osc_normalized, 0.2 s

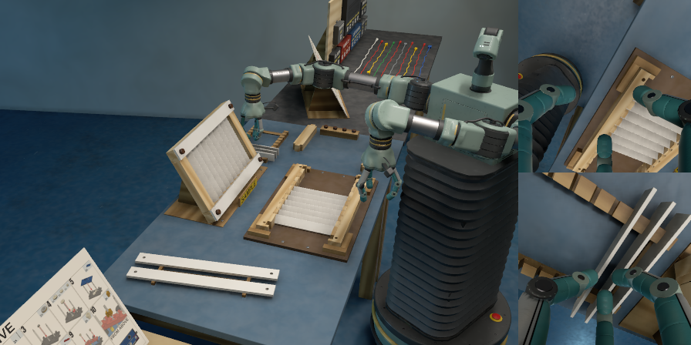R 447 -679 895, 0 0 -100, 87 49 0, 18, tips 0 -17 147, 15 9 147, -14 8 146. L 586 42 1031, 0 0 -100, 100 -4 0, 68, tips 0 42 147, 37 -21 146, -36 -21 146. Base. Camera 1714 896 1886, -55 -67 -50, -77 64 0

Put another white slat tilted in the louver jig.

[0.001, 0.005, -0.060, 0.000, 0.000, 0.000, 0.75, 0.000, 0.000, 0.000, 0.000, 0.000, 0.000, 0.000, 0.000, 0.000, 0.000, 0.000, 0.000, 0.000, 0.000, 0.000, 0.04, 0.000, 0.000, 0.000, 0.000, 0.000, 0.000, 0.000, 0.000, 0.000, 0.000, 0.000, 0.000]
